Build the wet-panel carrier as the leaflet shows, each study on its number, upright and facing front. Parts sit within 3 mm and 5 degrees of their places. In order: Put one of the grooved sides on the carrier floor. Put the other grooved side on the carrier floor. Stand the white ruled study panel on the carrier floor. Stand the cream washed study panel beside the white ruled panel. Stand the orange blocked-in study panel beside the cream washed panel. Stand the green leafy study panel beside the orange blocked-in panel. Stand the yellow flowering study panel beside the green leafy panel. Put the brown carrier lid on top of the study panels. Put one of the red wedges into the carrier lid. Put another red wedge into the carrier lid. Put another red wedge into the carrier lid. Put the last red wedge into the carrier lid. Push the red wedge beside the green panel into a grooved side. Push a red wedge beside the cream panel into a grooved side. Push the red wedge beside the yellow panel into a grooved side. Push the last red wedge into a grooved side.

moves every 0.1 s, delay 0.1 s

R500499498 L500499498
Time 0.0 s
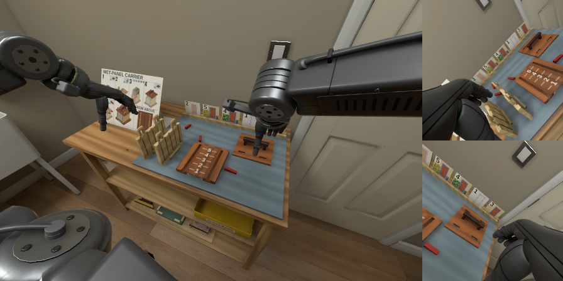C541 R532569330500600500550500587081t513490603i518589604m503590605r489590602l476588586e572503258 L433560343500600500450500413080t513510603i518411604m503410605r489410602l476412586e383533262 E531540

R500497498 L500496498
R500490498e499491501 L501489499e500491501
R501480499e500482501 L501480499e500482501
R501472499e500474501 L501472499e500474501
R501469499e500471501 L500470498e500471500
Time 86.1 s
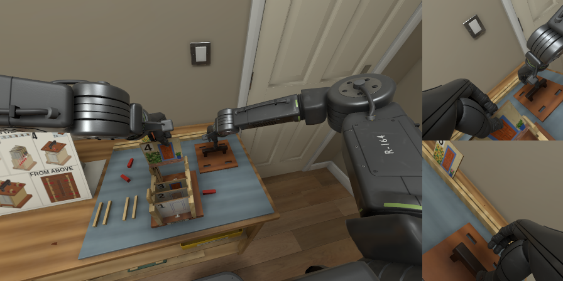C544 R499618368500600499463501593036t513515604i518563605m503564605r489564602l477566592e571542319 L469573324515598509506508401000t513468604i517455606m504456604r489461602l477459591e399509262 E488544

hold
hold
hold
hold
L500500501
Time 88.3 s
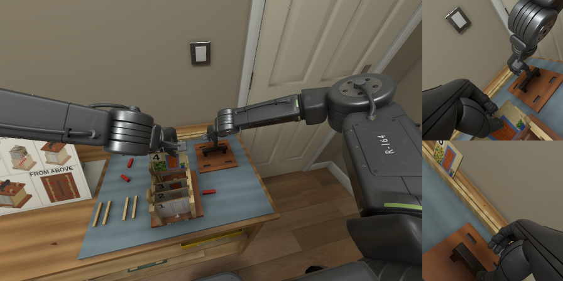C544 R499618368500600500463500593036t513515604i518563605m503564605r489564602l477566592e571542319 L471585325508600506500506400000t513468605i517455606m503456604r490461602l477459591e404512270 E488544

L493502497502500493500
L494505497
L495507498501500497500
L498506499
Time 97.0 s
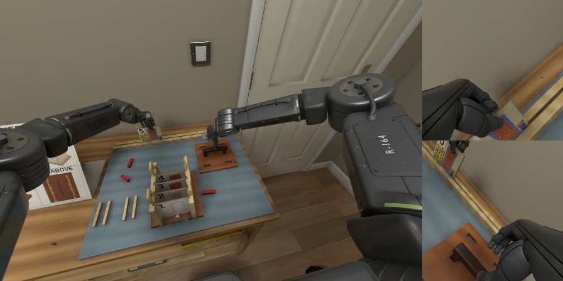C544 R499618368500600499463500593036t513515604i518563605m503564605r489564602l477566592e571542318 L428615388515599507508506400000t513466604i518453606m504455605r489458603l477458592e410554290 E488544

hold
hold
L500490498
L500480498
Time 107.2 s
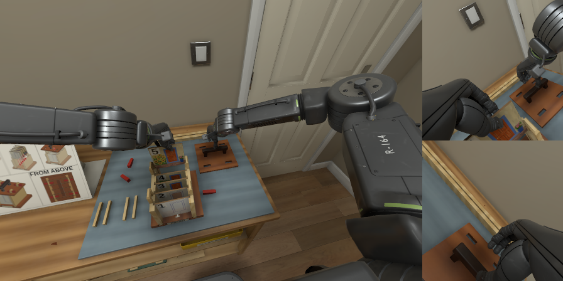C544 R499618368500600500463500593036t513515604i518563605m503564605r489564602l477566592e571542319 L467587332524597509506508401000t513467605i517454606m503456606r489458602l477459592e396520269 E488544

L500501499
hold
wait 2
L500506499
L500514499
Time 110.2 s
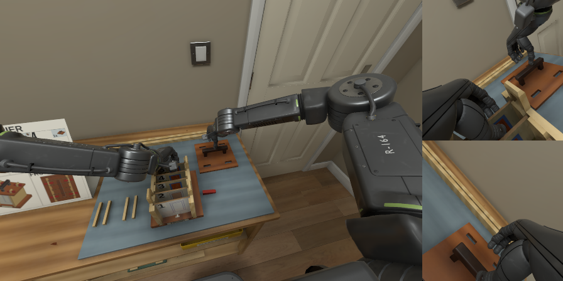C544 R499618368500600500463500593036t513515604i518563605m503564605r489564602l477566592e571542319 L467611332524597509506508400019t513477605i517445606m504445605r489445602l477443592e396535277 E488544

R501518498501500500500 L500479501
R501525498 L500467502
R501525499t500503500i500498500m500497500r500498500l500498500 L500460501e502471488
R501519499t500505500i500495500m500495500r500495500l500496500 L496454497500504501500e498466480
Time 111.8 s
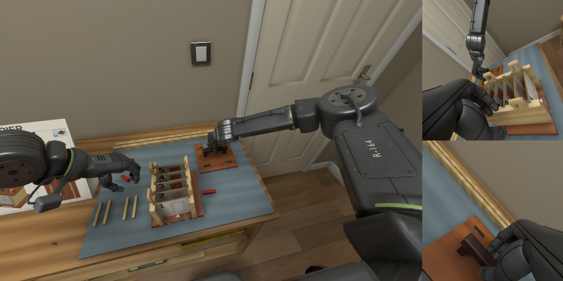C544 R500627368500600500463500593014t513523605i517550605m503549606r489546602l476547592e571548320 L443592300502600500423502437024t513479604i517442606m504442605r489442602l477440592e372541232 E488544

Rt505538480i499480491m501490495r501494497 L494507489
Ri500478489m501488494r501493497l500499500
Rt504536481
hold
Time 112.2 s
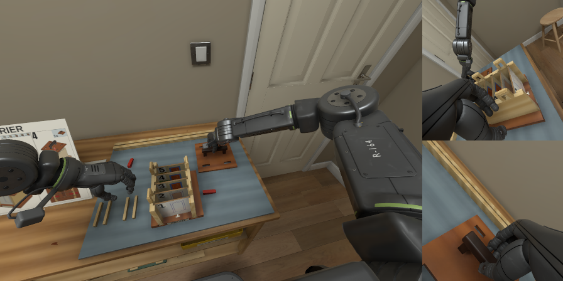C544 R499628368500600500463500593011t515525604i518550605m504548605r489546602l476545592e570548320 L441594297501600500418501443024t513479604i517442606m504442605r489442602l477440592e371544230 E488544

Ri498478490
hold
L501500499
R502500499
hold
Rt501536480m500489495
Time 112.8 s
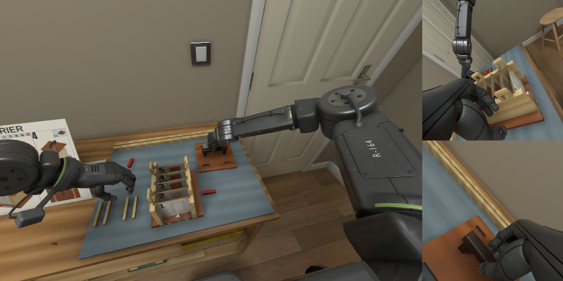C544 R500628368500600500463500593011t515525604i518551606m504548605r489545602l476545592e571548320 L441594297501600500418501443024t513479604i517442606m504442605r489442602l477440592e371544230 E488544

hold
hold
R501491500 L501494499
R501481500 L501487499500500501500
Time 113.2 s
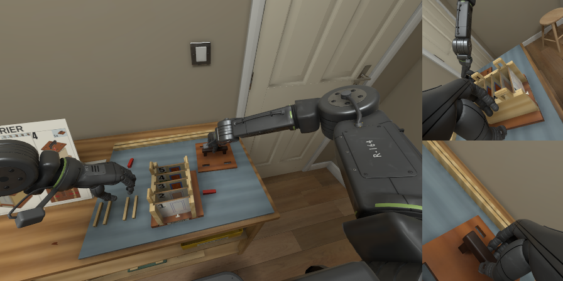C544 R500627368500600500463500593011t515525604i518551606m502548605r489545602l476545592e571548320 L441594297501600500418501443024t513479604i517442606m504442605r489442602l477440592e371544230 E488544

R501470500e502481497 L500476499
R501464499t500536481i498477489r501494497 L500469498
R500460498 L500469498
R500459498 L500474498
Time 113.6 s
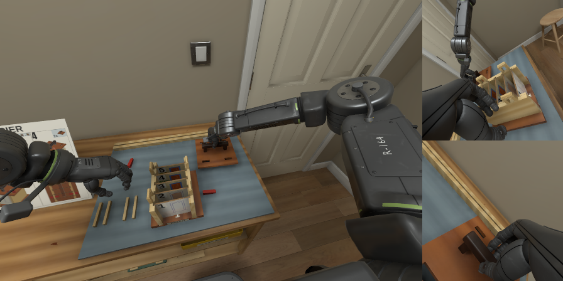C544 R500617368500600500463500593011t515526604i517551606m502548605r489545602l476545592e572542319 L441586297500600500418500443024t513479604i517442606m504442605r489442602l477440592e372542229 E488544

R500459499 L501483498
R500459499500499500500e503480494
R500458498500498500500e505478492 L501497499500500501500
R498457494500495500500e504478492
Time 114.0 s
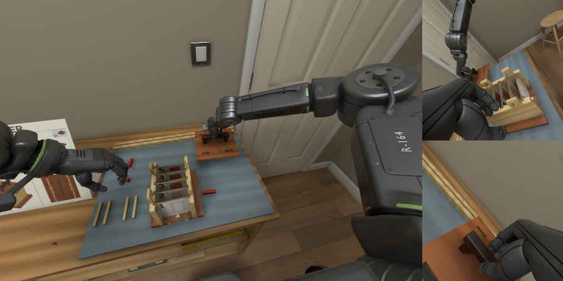C544 R500605368500600500462500593011t515526604i517551606m502548605r489545602l476545592e574535316 L441582297500600500418500443024t513479604i517442606m504442605r489442602l477440592e372541229 E488544

R493455486500488500500e506479491
R487456476500479500500t499536481
R481460468500471500500
R478465463500466500500
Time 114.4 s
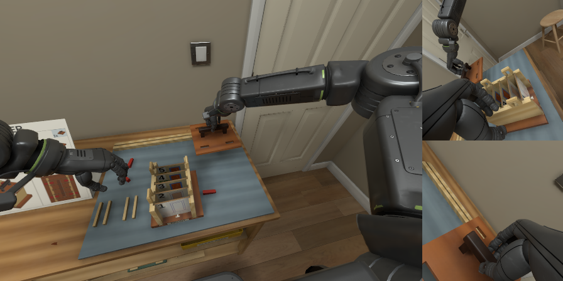C544 R497593364500600500450500586011t514526604i517551606m502548605r489545602l476545592e576530314 L441582297499600500418499443024t513479604i517442606m504442605r489442602l477440592e372541229 E488544

R476468460500464500500
R475470459500462500500
R476472459500462500500e499499500
R475474458500462500500e495501502
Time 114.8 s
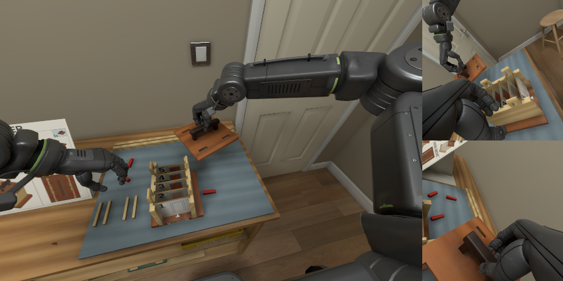C544 R489581350500600501417500556011t514526604i517551606m502548606r489545602l476545592e579528312 L441582297499600500418499443024t513479604i517442606m504442605r489442602l477440592e372541230 E488544

R475479457499462500500e491504505
R474485455499462500500t498535481e487507508
R473491454499462501500
R472496453500462501500
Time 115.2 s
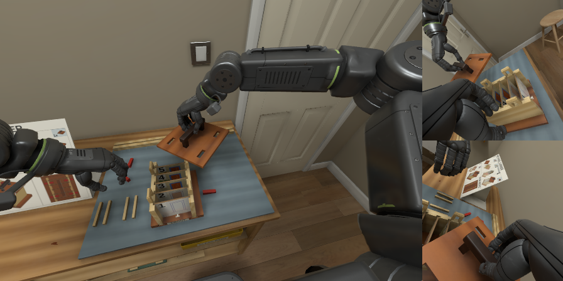C544 R480576336501600501402500518011t513525604i517551606m502548606r489546602l476545592e575528314 L441581297499600500418499443024t513479604i517442606m504442605r489442602l477440592e372541230 E488544

R471500453500462501500
R471503452499462500500
R473509454499464500500e467517514
R475516458499467500500e468519513
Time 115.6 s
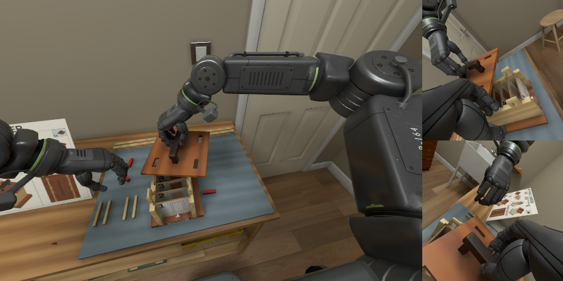C544 R471576321500600501403500477011t513525604i517551606m502548606r489546602l476545592e567533318 L441582297499600500418499443024t513479604i517442606m504442605r489442602l477440592e372541230 E488544

R483524470500476501500e476518510
R490527482
R497521492
R500511496500498500500
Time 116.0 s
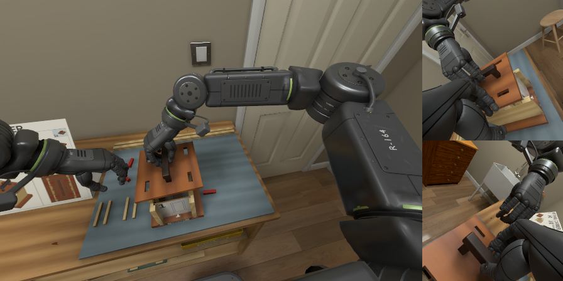C544 R467585314500600500410500457011t513525604i517551606m502548606r489546602l476545592e561539321 L441582297499600500418499443024t513479604i517442606m504442605r489442602l477440592e372541230 E488544

hold
L501499498
hold
Rm502488494
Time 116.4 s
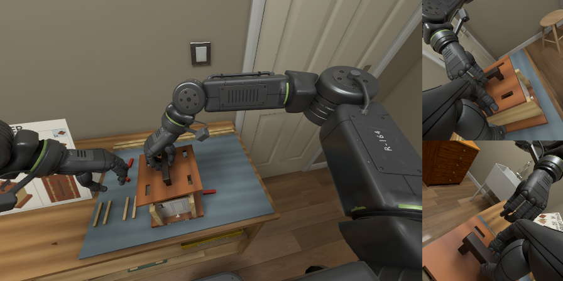C544 R467586313500600501410500456011t513525604i517551606m502548606r489546602l476545592e561539321 L441582297499600500418499443024t513479604i517442606m504442605r489442602l477440592e372541229 E488544

R502500499499501501500
R502503499499503502500
R503506498498504503500
R502509498499504502500
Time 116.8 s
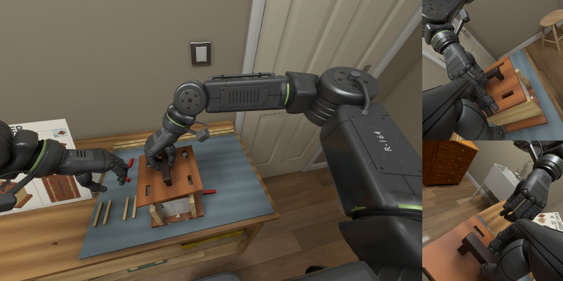C544 R467586313499600500409499458012t513525604i517550606m504548606r489546602l476545592e561539321 L441582296499600500418499443024t513479604i517442606m504442605r489442602l477440592e372541229 E488544

R502511498
R501513499
R501515499
R501517499
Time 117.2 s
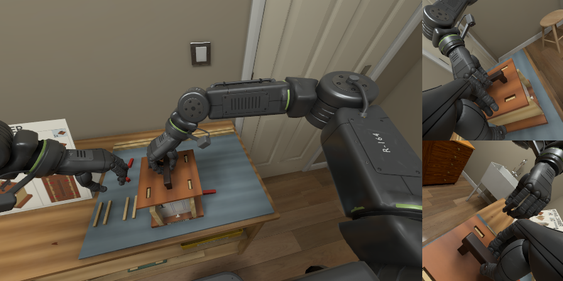C544 R467590313497600499408497460012t513525604i517550606m504548606r489546602l476545592e562541321 L441582297499600500418499443024t513479604i517442606m504442605r489442602l477440592e372541229 E488544

R501517499
R501514499e499506501
R501510499e500502500
hold
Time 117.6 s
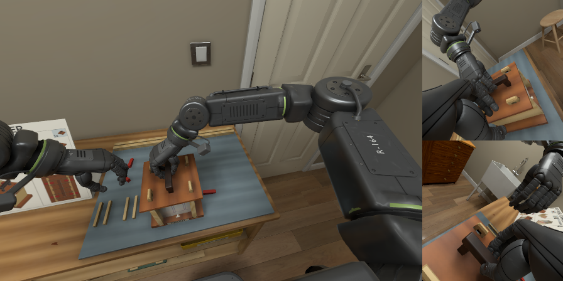C544 R467596313498600499408497460012t513525604i517550606m504548606r489546602l476545592e562544322 L441582296499600500418499443024t513479604i517442606m504442605r489442602l477440592e372541229 E488544

hold
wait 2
R501500499t499520493i500488495m500494497r501496498
Rt500499500i500499500m500499500r500499500
Ri500501500m500501500r500501500l500501500
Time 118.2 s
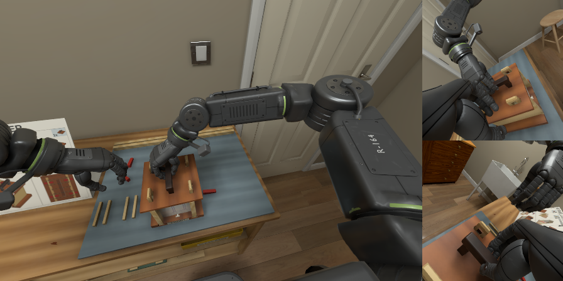C544 R467596313497600499408497460012t513524604i518550606m504549606r489546602l476545592e562543322 L441581297499600500418499443024t513479604i517442606m504442605r489442602l477440592e372541229 E488544

Rt500499500i499502500m500502500r500502500l500502500
Rt499499500i500502500m500503500r500503500l500503500
Rt499498500i500503500m500503500r500503500l500504500
Rt499494500i500508500m500509500r500511500l500510500
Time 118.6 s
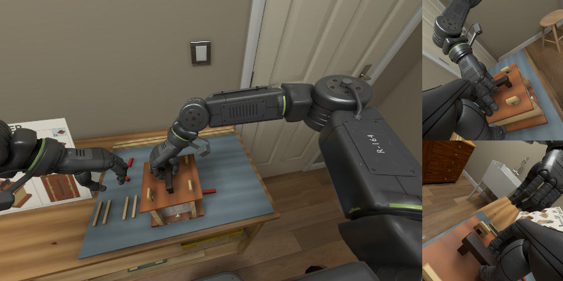C544 R467596313498600499408497460018t513522604i517553606m504552606r489549602l476548592e562543322 L441581297499600500418499443024t513479604i517442606m504442605r489442602l477440592e372541229 E488544

Rt500494500i500509500m500510500l500515500
Rt500496500r501509500
Rm500504499r500506500
Rl501504499
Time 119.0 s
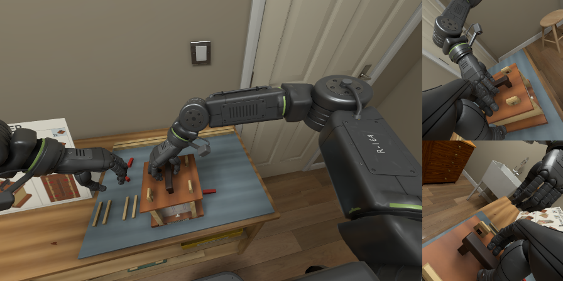C544 R467596313498600499408497460032t513516604i517562606m504561606r489560602l476562592e562543322 L441581297499600500418499443024t513479604i517442606m504442605r489442602l477440592e372541229 E488544

Rr500502500
R501495499t500501500l500501500
R501488499
R500477499
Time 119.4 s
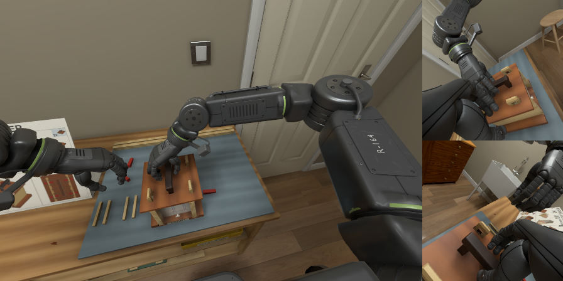C544 R467595313498600499408497460032t513517604i517562606m504562605r489562602l477564592e562543321 L441581297499600500418499443024t513479604i517442606m504442605r489442602l477440592e372541229 E488544

R500468499
R500473499
R502488499
R503501499
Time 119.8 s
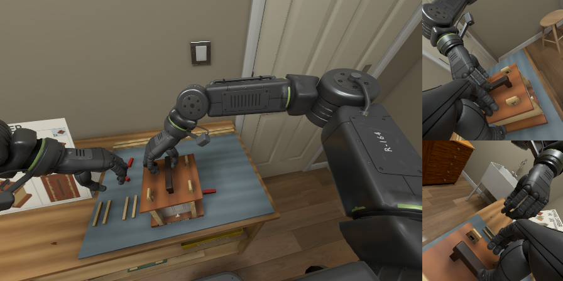C544 R467587313498600499408497460032t513517604i517562606m504562605r489562602l477564592e562540321 L441581297499600500418499443024t513479604i517442606m504442605r489442602l477440592e372541229 E488544

R503506500
hold
hold
hold
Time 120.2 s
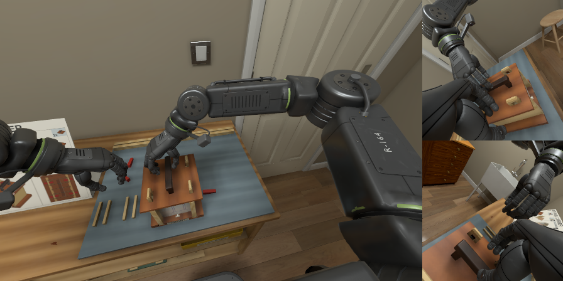C544 R467589313498600499408497460032t513517604i517562606m504562605r489562602l477564592e562541321 L441581297499600500418499443024t513479604i517442606m504442605r489442602l477440592e372541229 E488544

R501499499
hold
Lt500504501i500496501m500503498r500501499
Lt500513502i499485502m500514489r501510494l501505499
Lt500524501i497475500m501519475r502522480l503517491
Lt500527498i496474497m501517466r502524462l506528474
Lt500521497m501507472r502515464l505522465
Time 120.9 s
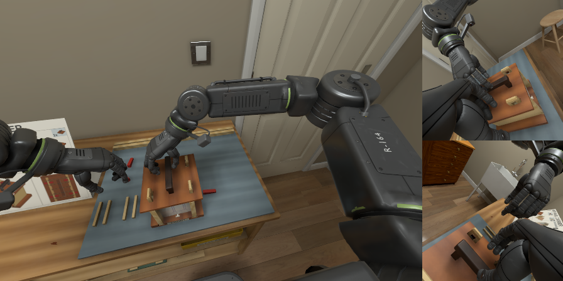C544 R467588313498600499408497460032t513517604i517562606m504562605r489562602l477564592e562541321 L441581297499600500418499443041t513495606i516423607m504459588r490458590l479452587e372541229 E488544

Lm501501483r501503474l502510468
Li499497499m500500492r500500491l500500483
Lm500501496
Lr500500498l500499498
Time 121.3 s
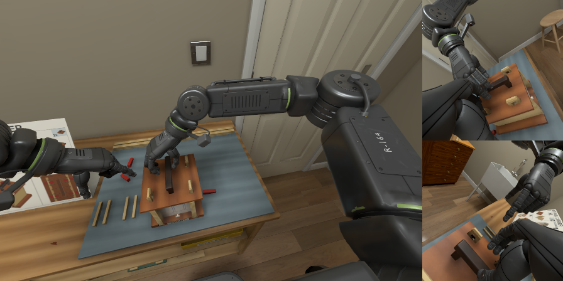C544 R467588313498600499408497460032t513517604i517562606m504562605r489562602l477564592e562541321 L441581297499600500418499443061t513510603i513411604m505463564r492467558l482468552e372541229 E488544

Lr500499497
Rt500497501i500504501m500497499r500499499
Rt500489501i499513501m500486490r500489495l501495499
Rt500479500i497521499m501476473r501475479l503481492
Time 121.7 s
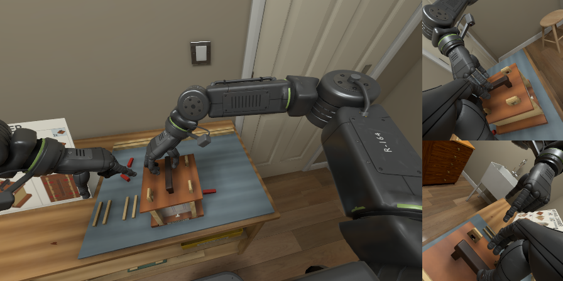C544 R467588313498600499408497460034t512516605i517564606m504560604r489561602l477564592e562541321 L441581297499600500418499443061t513511603i513411604m505464563r492466556l482467550e372541229 E488544

Rt500476498i495522497m501479464r502473463l506469474
Rt500482498i496515497m501489469r501484464l505475462
Rt500490498m501497485r500495475
Rm500499495r501500491l500499482
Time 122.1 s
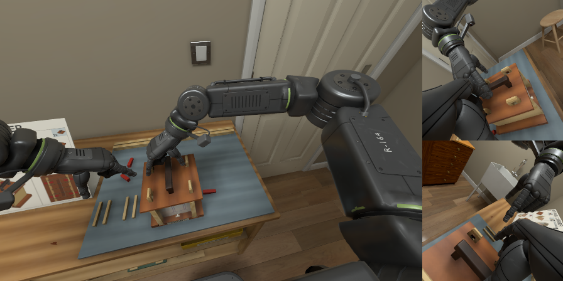C544 R467588313498600499408497460058t512491604i513588604m505536567r491534564l482532561e562541321 L441581297499600500418499443061t513511603i513411604m505464563r492466555l482467550e372541229 E488544

Rm500500497
R502499499r501500498 L501499501t500492502i500503501
R508498502500502500500r500500498l500500499 L499499508t500486502i500508502
R516497505500504500500r500500497e516496496 L497500519t500484501i500511501e503490514
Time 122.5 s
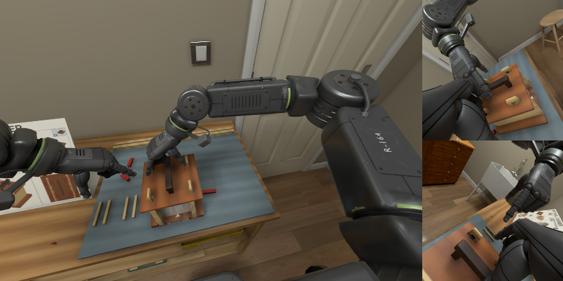C544 R467588313498600499408497461061t512489603i513589604m505536563r492533558l482533551e563541321 L440581297499600500418499443053t513505604i513414605m505464563r492466555l482467550e372540230 E488544

R529496511500508500500e530494492 L495503535t500488500i500512501
R541494515500512500500 L495508548t500490500i500511500
R552493519500515499500 L498519555t500489500i500512500
R557491521500516499500 L502530557t500486500i500511500
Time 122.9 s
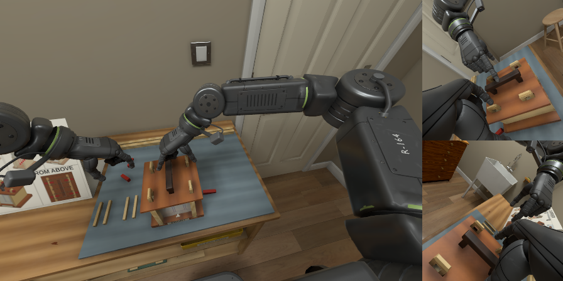C544 R478587318497600499404497471061t512489603i513589604m505536563r492533556l482532550e574539318 L438584310499600499418499443031t513490605i513429606m505464563r492466555l482467550e374537240 E488544

R560491522500517499500e553500475 L505540555501499500500i500511500
R560491522500517499500e551501472 L507546553t500499500i500503500
R560491522500517499500e547501470 L508549550t501487497i502516497m500500498r500500498l500500498
R560492522500517498500 L509551547t500498500i500504500m501500500r499500500l500500499
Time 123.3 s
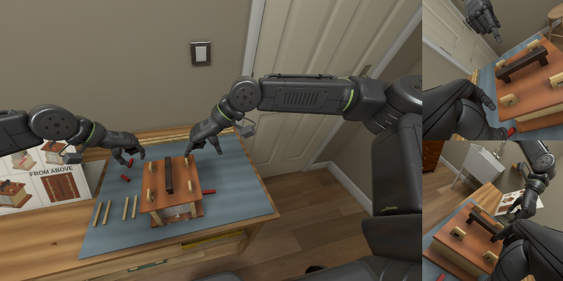C544 R497585326498600500401498490061t512489603i513589604m505536563r492533556l482532550e592540309 L440597328500600499418499443016t513480604i513439605m505464562r492466555l482467550e379539256 E488544

R558491521500516498500 L508552540501500499500t501490498i501511498m500500499r500500499e521522542
R554492519500515499500 L506553530t502480493i502520493m500500498r500499498l500500499
R544493516500513499500 L503552518t499503501i499498501m500500501r500500501l500500501
R532495511500510499500 L501550508m500500501
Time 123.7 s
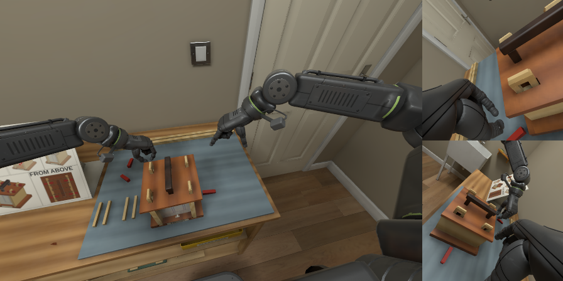C544 R512582332499600500400499505061t512489603i513589604m505536563r492533556l482532550e601541301 L441612338500600499418500443000t514466601i515455602m505464561r492466554l482467549e384544265 E488544

R519497507 L500543503i498487503
R509498503 L500536500
L500523499
hold
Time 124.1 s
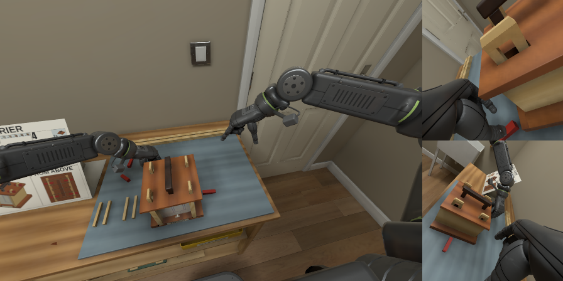C544 R519582335499600500401499512061t512489603i513589604m505536563r492533556l482532550e606543297 L442626340500600499418500443012t512478605i513443605m505464562r491466556l482467550e386552270 E488544

hold
hold
L500500499
hold
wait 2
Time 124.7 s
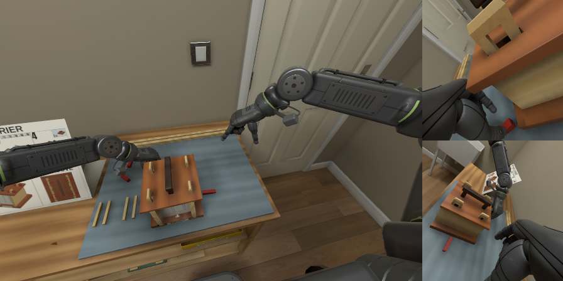C544 R519582335500600500401500512061t512489603i513589604m505536563r492533556l482532550e606543297 L441628340500600500418500443013t512479605i513442605m505464562r491466556l482467550e386554270 E488544

R499500498
hold
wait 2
L499508498501500501500e502501502
L499516498e503505504
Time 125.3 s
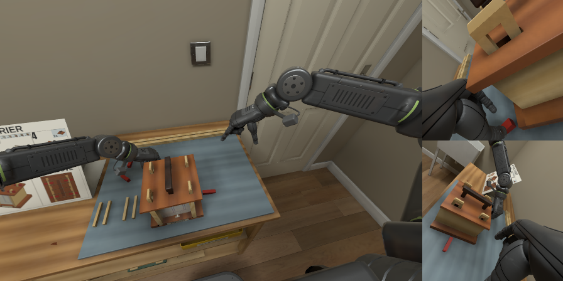C544 R519582335500600500401500512061t512489603i513589604m505536563r492533556l482532550e606543297 L441628340500600500418500443013t512479605i513442605m505464562r491466556l482467550e386554270 E488544

L499523498e505510506
L500523498
L500517498
hold
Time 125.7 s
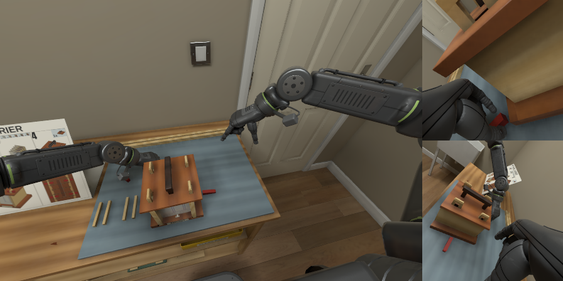C544 R519582335500600500401500512061t512489603i513589604m505536563r492533556l482532550e606543297 L441635340500600500418500443013t512479605i513442605m505464562r491466556l482467550e388557271 E488544

R500499499
Lt500495499i500502500
Lt500493499i500504500
hold
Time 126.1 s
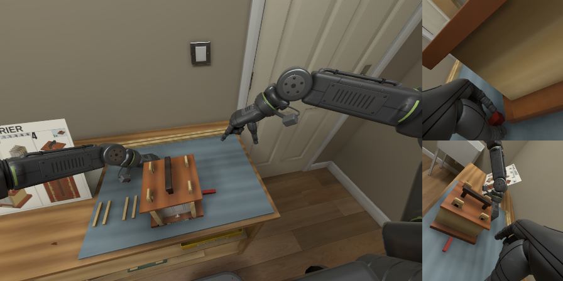C544 R519582335499600500401500512061t512489603i513589604m505536563r492533556l482532550e606543297 L441636340499600500418500443009t512476604i513444605m505464562r491466556l482467550e388557272 E488544

Lt500496500i500504500
Lt500497500i500504500
Li500504500
Lt500497500i500505500
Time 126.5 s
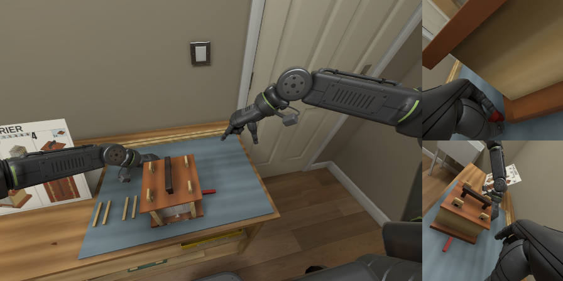C544 R519582335499600500401500512061t512489603i513589604m505536563r492533556l482532550e606543297 L441636340500600500418500443003t512471604i513447605m505464562r491466556l482467550e388557272 E488544

Lt500497500i500505500
Lt501500500i500502499
Lt501496499i501506498m500500499r500500499l501500499
Lt501493497i501508497m500500497r500500497l501500498
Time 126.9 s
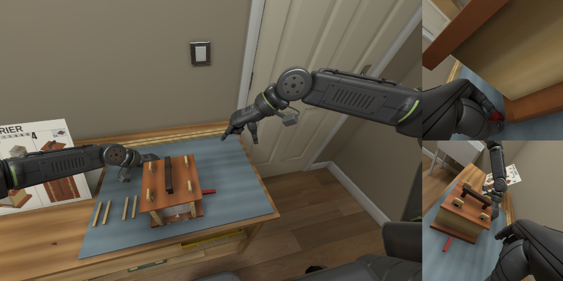C544 R519582335499600500401500512061t512489603i513589604m505536563r492533556l482532550e606543297 L441636340500600500418500443002t513471605i513449605m505464562r491466555l482467550e388557272 E488544

Li501507498
Li501507498m500500497l500500498
Lt500493498m500500497r500500498l500500498
Lr500500498
